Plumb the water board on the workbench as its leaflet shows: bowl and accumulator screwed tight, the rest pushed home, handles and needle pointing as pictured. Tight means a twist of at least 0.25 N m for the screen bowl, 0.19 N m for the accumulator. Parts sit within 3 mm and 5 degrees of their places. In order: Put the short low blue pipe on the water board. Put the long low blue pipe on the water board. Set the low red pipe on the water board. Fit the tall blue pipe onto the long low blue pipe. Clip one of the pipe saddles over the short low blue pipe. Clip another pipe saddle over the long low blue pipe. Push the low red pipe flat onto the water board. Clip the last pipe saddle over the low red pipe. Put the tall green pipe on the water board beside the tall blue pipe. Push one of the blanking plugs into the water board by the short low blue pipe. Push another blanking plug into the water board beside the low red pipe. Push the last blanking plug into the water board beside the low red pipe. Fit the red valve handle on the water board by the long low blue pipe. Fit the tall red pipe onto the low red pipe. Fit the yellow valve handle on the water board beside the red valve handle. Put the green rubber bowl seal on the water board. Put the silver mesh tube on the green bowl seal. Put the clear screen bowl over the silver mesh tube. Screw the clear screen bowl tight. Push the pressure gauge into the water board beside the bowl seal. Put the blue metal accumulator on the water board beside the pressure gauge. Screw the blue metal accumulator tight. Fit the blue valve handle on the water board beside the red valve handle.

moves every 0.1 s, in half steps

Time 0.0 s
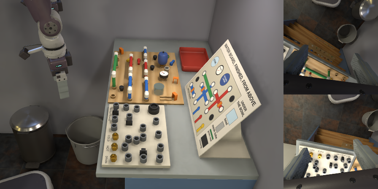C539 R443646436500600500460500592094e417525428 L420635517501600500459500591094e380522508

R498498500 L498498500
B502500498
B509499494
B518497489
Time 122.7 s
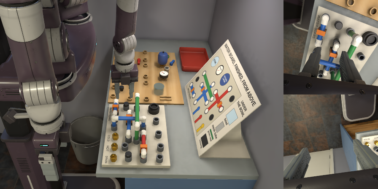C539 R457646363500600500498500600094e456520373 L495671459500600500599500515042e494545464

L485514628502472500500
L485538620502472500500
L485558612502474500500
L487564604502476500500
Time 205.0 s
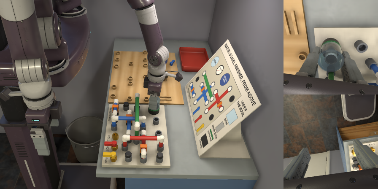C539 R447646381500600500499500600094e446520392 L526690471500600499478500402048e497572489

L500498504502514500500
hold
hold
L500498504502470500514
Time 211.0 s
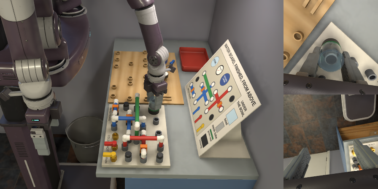C539 R447646381500600500499500600094e446520392 L526691471501600499542499409047e497573489

Re500500496 L498498506502612502500e496506502
L500498504502596502500
L500498504502576502500
L500498504502544502500
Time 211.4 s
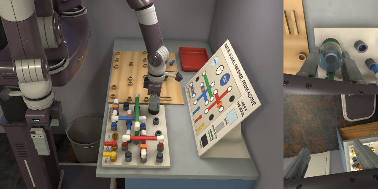C539 R447646381500600500499500600094e446520392 L526691471500600499479499402047e496573489

hold
hold
hold
L500498504502472500514
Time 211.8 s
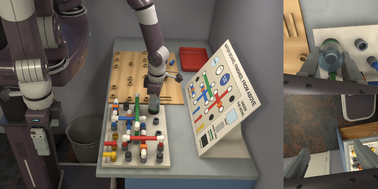C539 R447646381500600500499500600094e446520392 L526691471500600499478499402047e496573489

L500498504502442500512
L500498504502416500500
L498498502502400500500
L498500500502394500500
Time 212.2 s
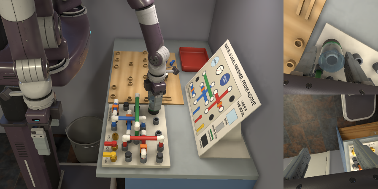C539 R448646381500600500499500600094e446520392 L526691471500600500541500409059e496573489

L498500500500392500500
L498498502500390498500
L498498504502390498500
L498498502500392500500
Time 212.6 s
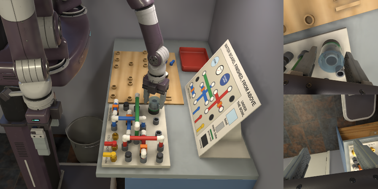C539 R447646381500600500499500600094e446520392 L526691471500600500590500457059e496573489

L498498502500390500500
L500498502500392500500
L498500502500392500500
L498500502500390500500
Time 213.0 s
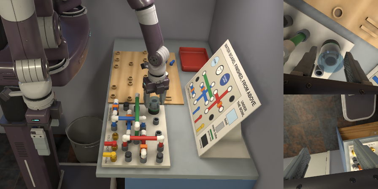C539 R447646381500600500499500600094e446520392 L526691471500600500593500536059e497573489

L498498502502394500500
L498498502502406500500
L498498502500426498500
L498498502500458498500
